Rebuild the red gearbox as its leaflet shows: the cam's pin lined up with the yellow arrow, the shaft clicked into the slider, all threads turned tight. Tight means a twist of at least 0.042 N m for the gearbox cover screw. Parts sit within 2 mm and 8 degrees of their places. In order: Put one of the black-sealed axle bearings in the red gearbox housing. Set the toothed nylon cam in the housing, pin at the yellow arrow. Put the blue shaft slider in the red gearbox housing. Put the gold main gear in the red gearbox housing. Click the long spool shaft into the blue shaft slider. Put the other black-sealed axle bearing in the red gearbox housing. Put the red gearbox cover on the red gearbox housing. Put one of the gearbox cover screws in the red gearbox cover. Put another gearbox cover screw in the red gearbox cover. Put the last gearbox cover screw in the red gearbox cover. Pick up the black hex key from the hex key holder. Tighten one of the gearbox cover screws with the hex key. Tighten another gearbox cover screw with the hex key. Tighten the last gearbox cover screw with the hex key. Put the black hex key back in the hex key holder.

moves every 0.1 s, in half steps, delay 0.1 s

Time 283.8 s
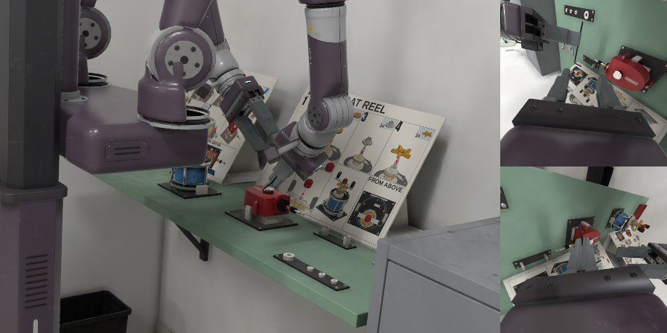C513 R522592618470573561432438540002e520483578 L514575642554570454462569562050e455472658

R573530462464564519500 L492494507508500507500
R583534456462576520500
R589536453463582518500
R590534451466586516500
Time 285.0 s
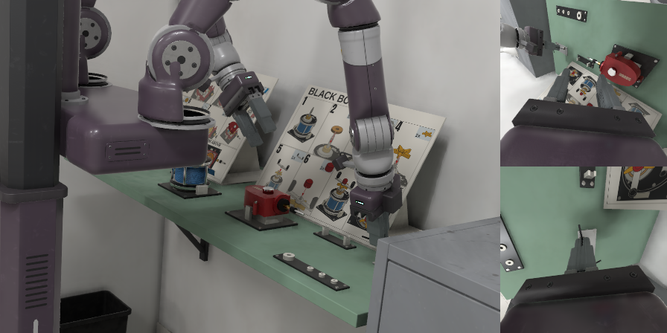C513 R571612594524593527568464563002e531494575 L513575643552574457460566564050e454471658

R520520488500524496500
R507516495499510497500
R500510500
R497504501
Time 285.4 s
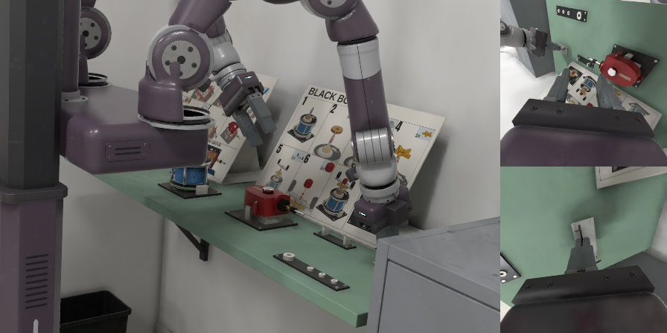C513 R574616592529593523575463555002e531498575 L513575643552574457460566564050e454471658

hold
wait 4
R500500500e507502499
R500504500503500499500e506506497
R499506502e504508497
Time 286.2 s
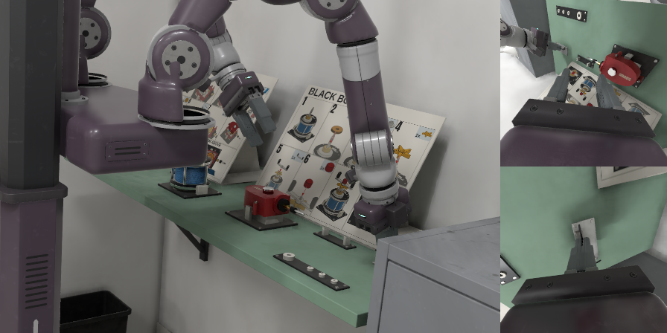C513 R575617592529593524575463555002e532499575 L513575643552573457460566564050e454471658

R497508501e501510498
R499506502501500498500e502506501
R497506501
hold
